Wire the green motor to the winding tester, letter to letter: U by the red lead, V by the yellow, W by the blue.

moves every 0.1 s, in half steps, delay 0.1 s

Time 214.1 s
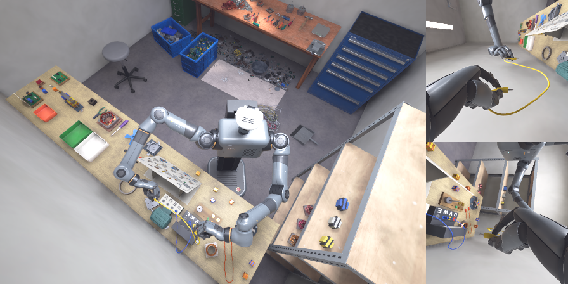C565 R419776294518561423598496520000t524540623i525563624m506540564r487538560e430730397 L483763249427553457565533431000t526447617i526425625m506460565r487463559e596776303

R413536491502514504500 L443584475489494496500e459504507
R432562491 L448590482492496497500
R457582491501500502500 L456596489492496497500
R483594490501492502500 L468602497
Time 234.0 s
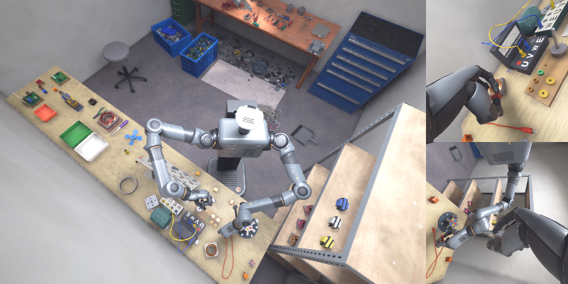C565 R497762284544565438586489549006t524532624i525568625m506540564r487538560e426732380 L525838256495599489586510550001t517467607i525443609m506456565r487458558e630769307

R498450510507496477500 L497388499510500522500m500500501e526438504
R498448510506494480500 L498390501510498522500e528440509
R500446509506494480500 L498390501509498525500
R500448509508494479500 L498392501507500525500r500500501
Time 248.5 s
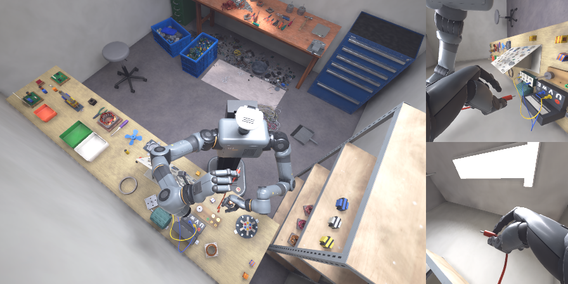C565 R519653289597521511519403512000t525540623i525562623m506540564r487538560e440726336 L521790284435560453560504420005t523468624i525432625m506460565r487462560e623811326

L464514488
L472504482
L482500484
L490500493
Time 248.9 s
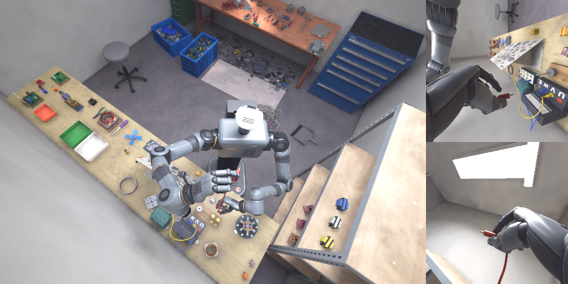C565 R519653289597521511519403512000t525540623i525562623m506540564r487538560e440726336 L514792281435560453561504421005t523468624i525432625m506460565r487462560e619810324

hold
hold
hold
hold
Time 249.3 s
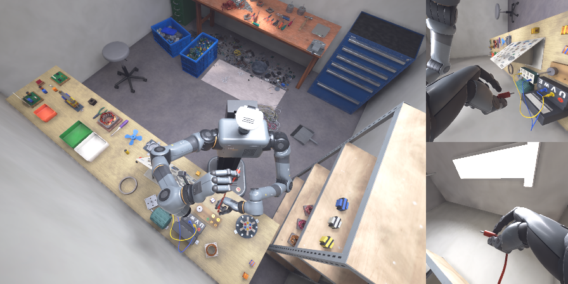C565 R519653289597521511519403512000t525540623i525562623m506540564r487538560e440726336 L514792281435560453561504421005t523468624i525432625m506460565r487462560e619810324

hold
Lt501485496i499507500
Li499515495
Li499515495
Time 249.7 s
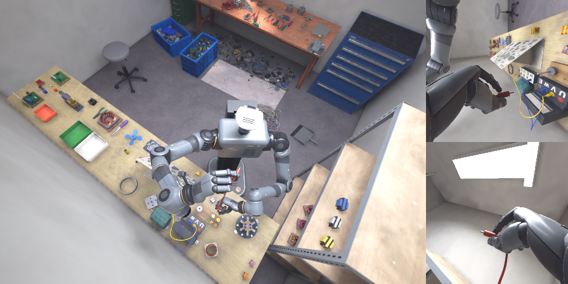C565 R519653289597521511519403512000t525540623i525562623m506540564r487538560e440726336 L514792281435560453561504421000t524461623i525436625m506460565r487462560e619810324

Lt502487496i499515495
Lt503482493i499515494
hold
hold
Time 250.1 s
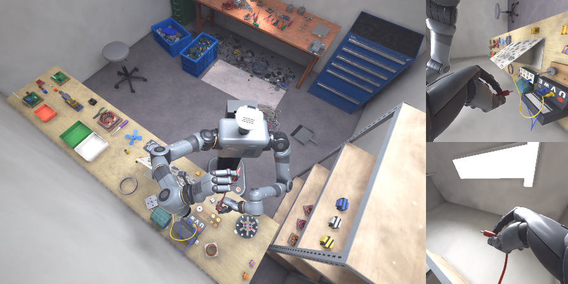C565 R519653289597521511519403512000t525540623i525562623m506540564r487538560e440726336 L514792281435560453561504421000t524460623i525437624m506460565r487462560e619810324

Lt502483494
Li499516494
hold
hold
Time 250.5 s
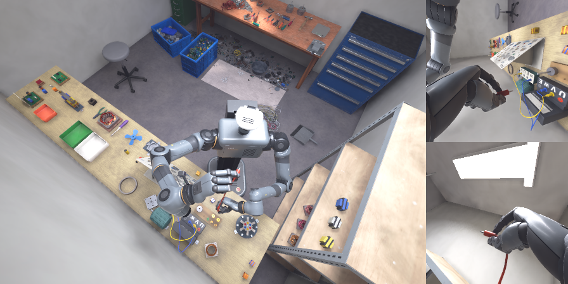C565 R519653289597521511519403512000t525540623i525562623m506540564r487538560e440726336 L514792281435560453561504421000t524460623i525437624m506460565r487462560e619810324

R488512503496502506500e491496515 L495492494
R474528505491506510500 L489484485
R458542510488508516500 L481476478
R448556510484512523500 L475470474499500498500
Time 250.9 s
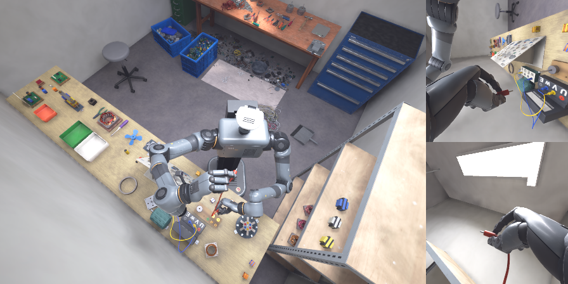C565 R514658290596528505527405517000t525540623i525562623m506540564r487538560e437726341 L512789278435560453561504421000t524460623i525437624m506460565r487462560e617807321

R441564509483514525500 L473466468497500499500
R439568510481514526500 L474464466
R440568512480514529500 L474462466
R442570513481514531500 L473464464497500499500
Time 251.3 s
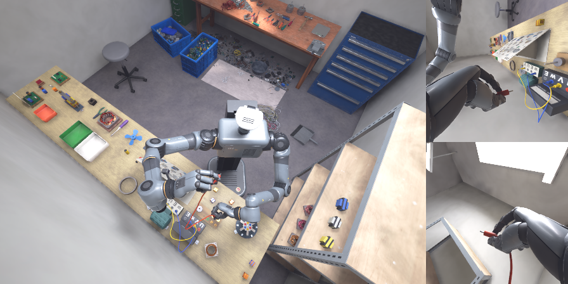C565 R500674291588546489547415525000t525540623i525562623m506540564r487538560e431728351 L506781271435560453561503421000t524460623i525437624m506460565r487462560e610800314

R440570514480514529500 L470468463
R440570512480514529500 L468474462
R440568512480514529500 L464480459497500499500
R442568513480514529500 L462486460e470454476
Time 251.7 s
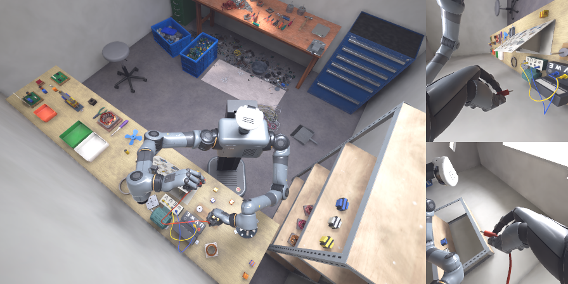C565 R487690293575560472566432531000t525540623i525562623m506540564r487538560e427731363 L499775262436560452560501420000t524460623i525437624m506460565r487462560e602791308

R440570514480514529500 L462492460e479450477
R440572512482512528500 L464498459e482448480
R439574510482512528500 L462502460497500499500e481442482
R435576507482514528500 L462506460e476442485
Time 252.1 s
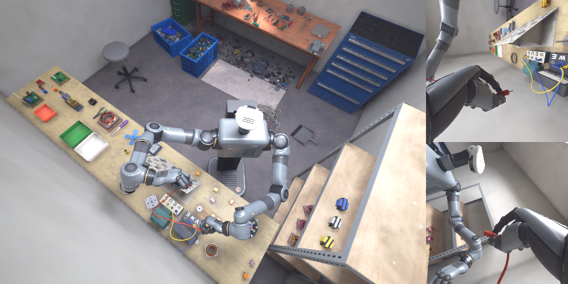C565 R472706295558568455582452532000t525540623i525562623m506540564r487538560e425732377 L490775253436560452560500420000t524460623i525437624m506460565r487462560e597779304

R433580506483514525500 L462512460e465456491
R433580502484512523500 L461516463
R434578499486510522500 L462522464497500499500
R433578497487510521500e506508537 L464530468
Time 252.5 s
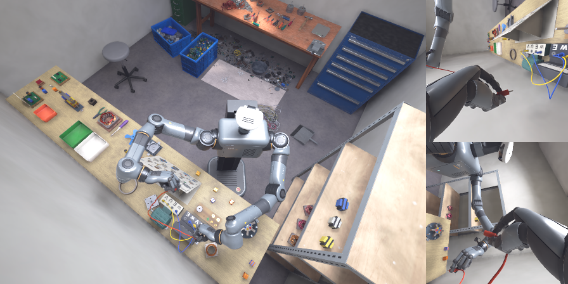C565 R457724295540570441591472529000t525540623i525562623m506540564r487538560e427733390 L481778244436560452560499420000t524460623i525437624m506460565r487462560e587771303

R432578495488510518500e505510531 L470538476
R433576493488508516500 L477546484
R434576490489508516500 L485552491498502501500
R433578488491508515500 L489554496
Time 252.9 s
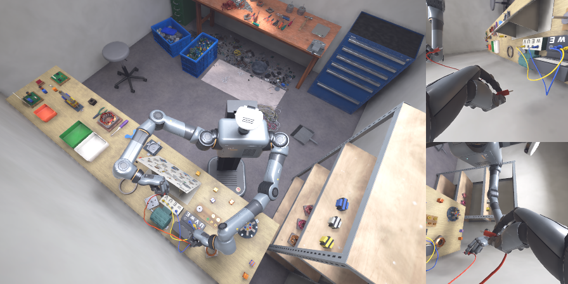C565 R441742293527568432596486524000t525540623i525562623m506540564r487538560e428735396 L475788240436560452559499419000t524460623i525437624m506460565r487462560e579770305

R431578487491508515500 L491556500500500500500
R433578488490508513500 L493556503e495512502
R432578489490508513500 L495558504e500508500
R433578488490506513500 L496556506500502500500e499506503
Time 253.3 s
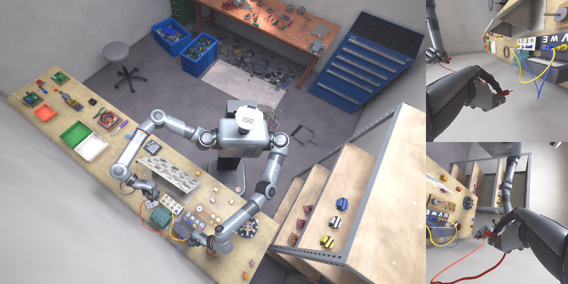C565 R425759290517565426598497519000t525540623i525562623m506540564r487538560e428735396 L474801240436560452559499419000t524460623i525437624m506460565r487462560e577773307

R440582488490504513500 L497556508e498504501
R446588487492504512500 L499558507e498506501
R459594487493500510500 L502556510500502500500e506516504
R474598490494496507500 L507554516
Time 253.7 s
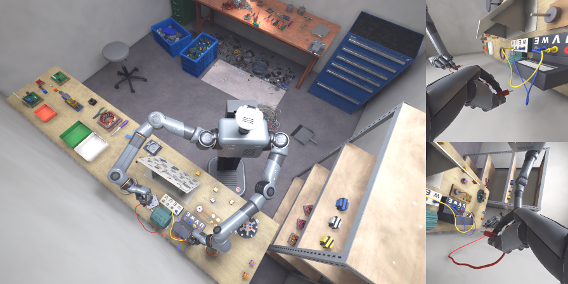C565 R413779287510561422598506518000t525540623i525562623m506540564r487538560e426736392 L473814242435559453558498418000t524460623i525437624m506460565r487462560e578775307

R488600492498492505500 L512550523500502500500
R500604491499490503500 L519548527502504499500
R509604491499488503500 L523544531
R512606497501484502500 L524542533500504500500
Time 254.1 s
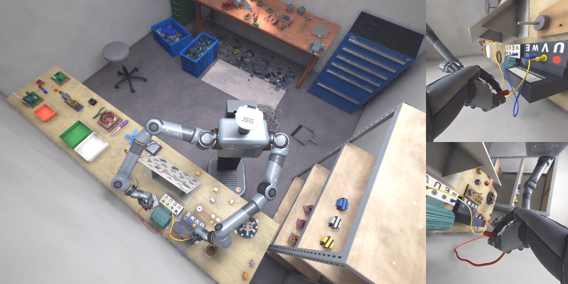C565 R412802285515560422596509525000t525540623i525562623m506540564r487538560e424738383 L477824248434560454556499417000t524460623i525437624m506460565r487462560e585784307

R517600510500480500500 L524542535
R526596524500474500500 L524544533500504500500
R533586540500470500500 L519546529e527526507
R540578550500466500500 L517550523500502500500e518522507
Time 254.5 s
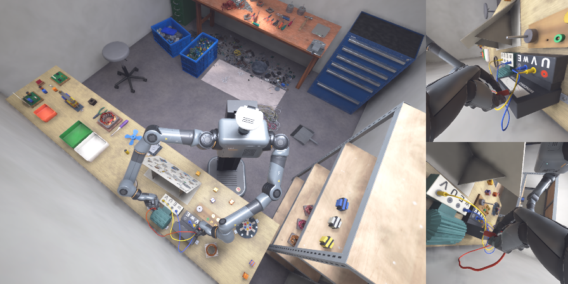C565 R418823290530560426590509543000t525540623i525562623m506540564r487538560e422742373 L481834255433560456554498416000t524460623i525437624m506460565r487462560e593791309

R535578548501466502500 L512552517500502500500
R529584540501468502500 L508554512
R519586527502476499500 L505550506502502499500
R509578516502482499500 L504544505
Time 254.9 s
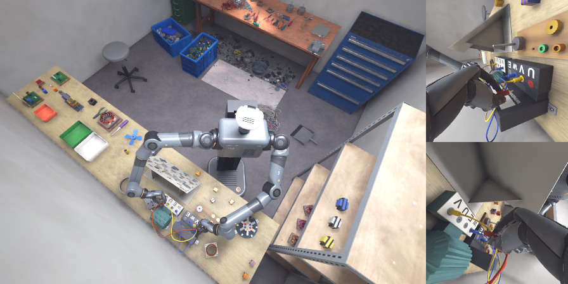C565 R425841299546560435577509563000t525540623i525562623m506540564r487538560e422748365 L483846258433560457553499415000t524460623i525437624m506460565r487462560e593796312

R504562509500488500500e499542474 L502534505500502500500
R503542507501492502500 L502522505
R501520506 L502510504
R501504502
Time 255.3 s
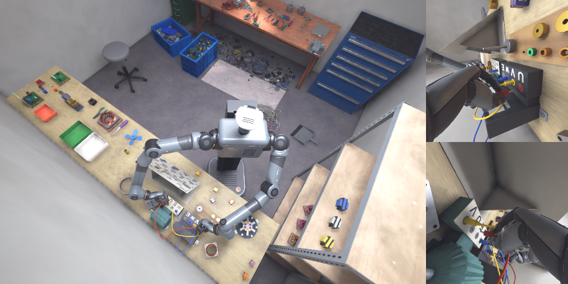C565 R426851301550561438573509568000t525540623i525562623m506540564r487538560e422755360 L484851258432560457553499415000t524460623i525437624m506460565r487462560e592798313

hold
hold
hold
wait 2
R501498497
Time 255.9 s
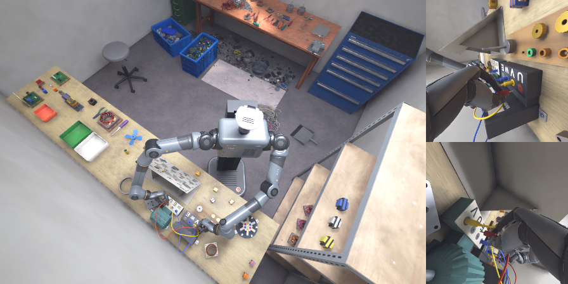C565 R426851301550561438573509568000t525540623i525562623m506540564r487538560e422755360 L484851258432560457553499415000t524460623i525437624m506460565r487462560e592798313

hold
hold
hold
L498500501
R500502500 L498502501
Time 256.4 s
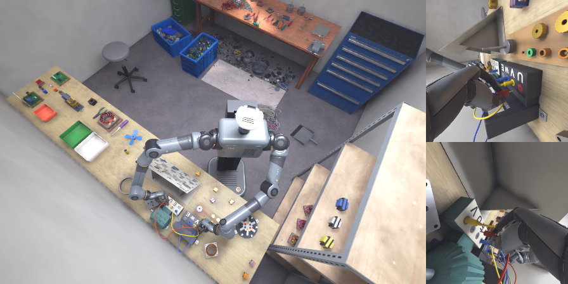C565 R426851300550561438573509568000t525540623i525562623m506540564r487538560e422755360 L484851258432560457553499415000t524460623i525437624m506460565r487462560e591798313

R500506500 L500506500
R500508500 L500510500
R500510500 L498510501499500503500
R500510500 L497510503
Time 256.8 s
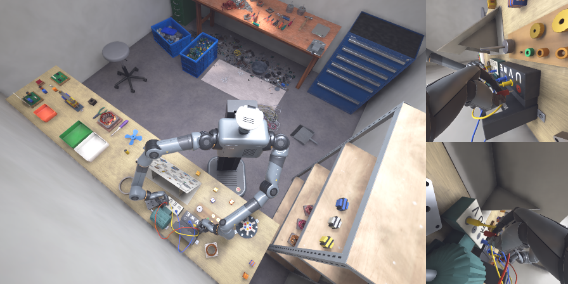C565 R426853300550561438573509568000t525540623i525562623m506540564r487538560e422756359 L483853258432559457553499415000t524460623i525437624m506460565r487462560e590798314

R498510501501500502500 L499510503
R500510500 L500510500
R500508500 L500508500
R500506500 L500506500
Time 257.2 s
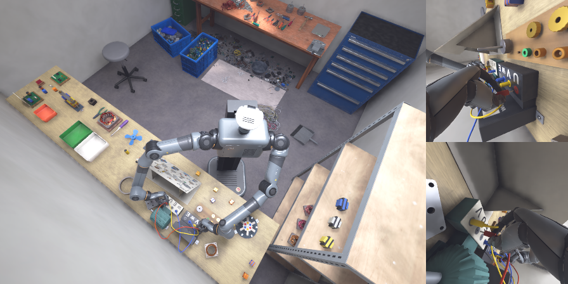C565 R426855300550561439573509568000t525540623i525562623m506540564r487538560e422757358 L483855259432559457553499415000t524460623i525437624m506460565r487462560e589799315

R500506500 L500506500
R500506500 L500508500
R500508500 L500510500
R500510500 L500510500
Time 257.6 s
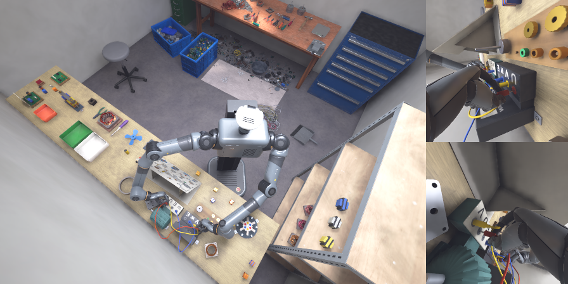C565 R426857300549561439573509568000t525540623i525562623m506540564r487538560e422759358 L483857259432559457553499415000t524460623i525437624m506460565r487462560e588799315

R500510500 L501510502
R500500500 L500500500
hold
hold
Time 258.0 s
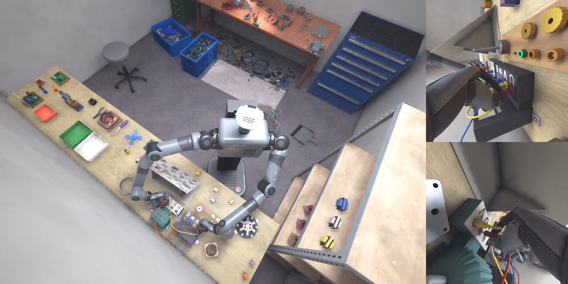C565 R426857300549561439573509568000t525540623i525562623m506540564r487538560e422759358 L483857259432559457553499415000t524460623i525437624m506460565r487462560e588799315

hold
R501500502
hold
hold
